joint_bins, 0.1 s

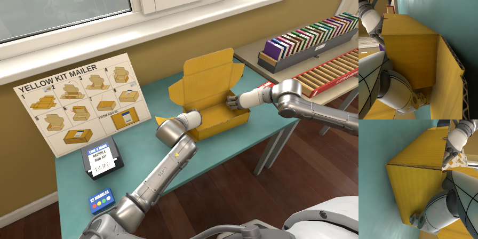R joints 20 36 -41 109 34 -36 -59, 653 -122 39, 81 4 -59, -6 100 0, 11, tips 17 41 133, 25 70 135, 6 67 135, -11 65 131. L joints 24 40 -51 107 22 -29 -43, 650 110 26, 81 -3 -59, 3 100 0, 0, tips 17 -41 134, 25 -53 135, 2 -53 134, -11 -53 130. Torso joints 647. Base. Camera 120 288 649, 64 -17 -75, -33 -94 -7

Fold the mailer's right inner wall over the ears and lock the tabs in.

128 128 128 128 128 128 128 0 128 128 128 128 128 128 127 127 128 128 128 128 128 128 128 128 128 128 128 0 128 128 128 128 128 128 128 128 128 128 128 128 128 128 128 128
